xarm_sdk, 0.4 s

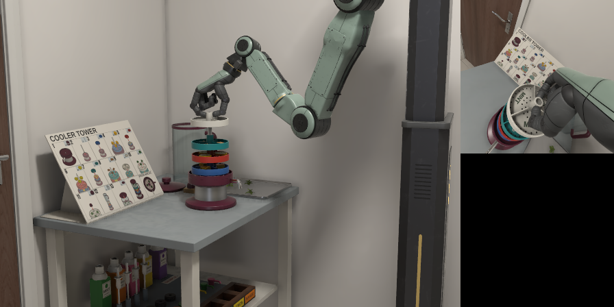R 586 -123 294, -1 8 -100, 99 13 0, 8, tips 23 36 128, 25 73 130, 8 54 75, -14 51 67. Camera -238 1842 548, 35 -92 -17, -93 -36 -1
arm.set_servo_cartesian([586.0, -123.0, 293.6, 179.9, -4.8, 97.2])
arm.set_gripper_position(59)
arm.move_thumb(22.6, 36.3, 128.5)
arm.move_index(24.5, 73.1, 130.2)
arm.move_middle(8.0, 53.9, 75.4)
arm.move_ring(-13.5, 51.1, 67.1)

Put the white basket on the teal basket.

arm.set_servo_cartesian([585.5, -122.3, 260.7, 180.1, -4.9, 97.2])
arm.set_gripper_position(0)
arm.move_thumb(22.9, 39.3, 127.0)
arm.move_index(25.0, 69.1, 128.5)
arm.move_middle(8.0, 53.5, 76.2)
